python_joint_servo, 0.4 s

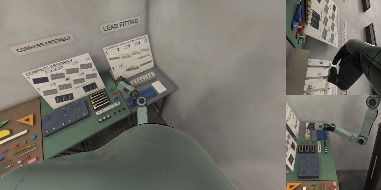R joints -17 -1 105 85 -39 -139, 602 312 919, 90 40 -17, -29 84 46, 1, tips 22 42 129, 24 71 131, 8 53 89, -13 48 79. Torso joints 564. Base. Head 14 56. Camera 99 18 1532, 54 14 -83, 25 -97 0
arm.servo_j([-0.300, -0.011, 1.831, 1.484, -0.682, -2.424])
arm.gripper.move(0.001)
arm.move_thumb(0.022, 0.042, 0.129)
arm.move_index(0.024, 0.071, 0.131)
arm.move_middle(0.008, 0.053, 0.089)
arm.move_ring(-0.013, 0.048, 0.079)
torso.move(0.564)
base.move(0.000, 0.000, 0.000)
head.move(0.250, 0.980)

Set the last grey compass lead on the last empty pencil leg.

arm.servo_j([-0.300, -0.006, 1.858, 1.447, -0.685, -2.375])
